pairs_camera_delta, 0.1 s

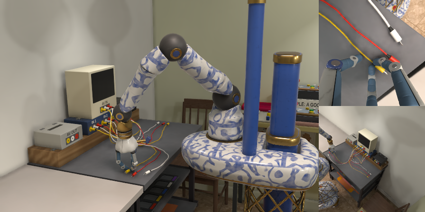R -124 255 1402, 8 91 40, -32 41 -85, 22, tips 0 -34 147, 10 5 147, -9 5 147. Base. Camera 608, -2 -97 -25

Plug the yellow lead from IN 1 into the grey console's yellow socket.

position x=+0 y=+2 z=+0 rotation rx=+0.0 ry=+0.0 rz=-0.2 grip=+6 thumb thumb_x=+0 thumb_y=+0 thumb_z=+0 index index_x=+2 index_y=+7 index_z=+2 middle middle_x=-1 middle_y=+5 middle_z=+1 | base forward=+0 left=+0 turn_left=+0.0
